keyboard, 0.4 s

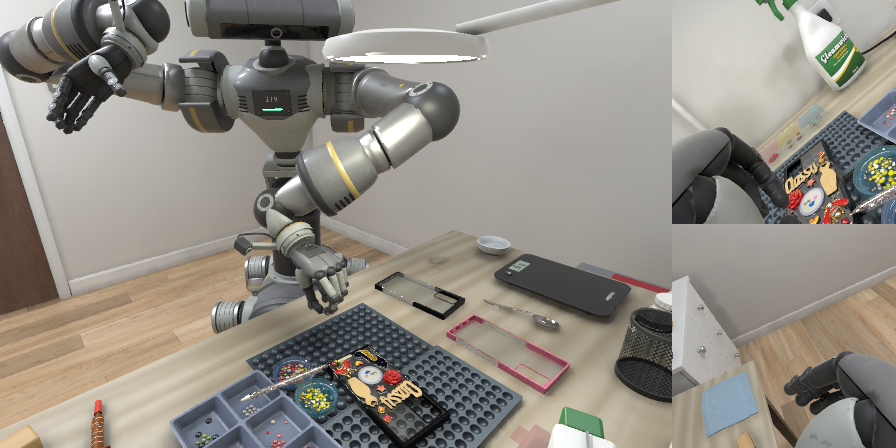R -351 21 547, 33 59 -74, -93 35 -13, 81, tips 13 -10 103, 18 89 104, 3 90 105, -11 90 102, -24 88 86. L -20 329 480, 22 93 -28, -61 36 71, 1, tips 15 -29 91, 15 -50 92, 5 -36 62, -9 -34 55, -18 -33 49. Camera 412, 0 35 94, 100 1 0

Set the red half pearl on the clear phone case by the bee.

L> a21 r22 w54 k4 l4 little 0 0 1
